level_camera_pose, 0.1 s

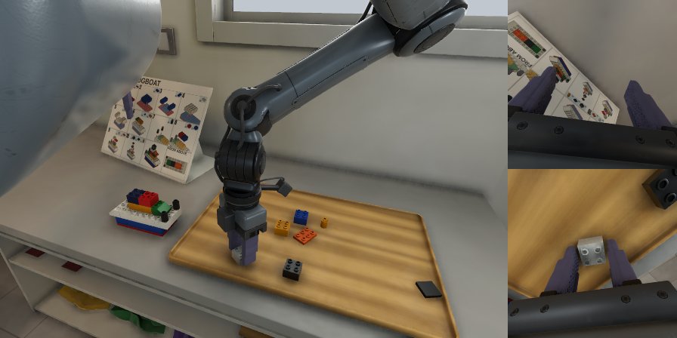R -15 420 426, 0 100 0, 57 0 -82, 40. L -392 242 752, 0 100 0, -99 0 -11, 94. Base. Camera 451, 1 47 88, 100 -2 0
R496605357500600500557500418040 L402560438500600500401500489094 B500500500

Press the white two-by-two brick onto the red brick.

R496605357500600500557500418017
